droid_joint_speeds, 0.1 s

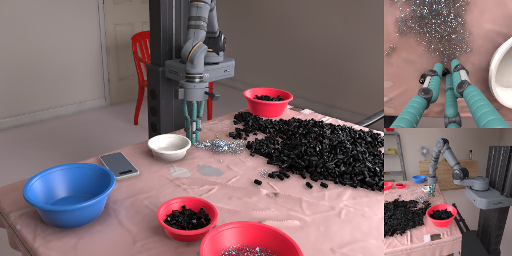R joints 20 35 34 121 0 21 62, 421 -340 735, 10 -8 -99, 79 -61 13, 19. Torso joints 626. Base. Camera 1308 -1152 1259, -69 62 -38, 67 74 2

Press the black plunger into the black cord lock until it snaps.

[0.01, -0.01, 0.00, -0.02, -0.01, 0.03, -0.01, 0.85, 0.000, 0.000, 0.000, 0.00]
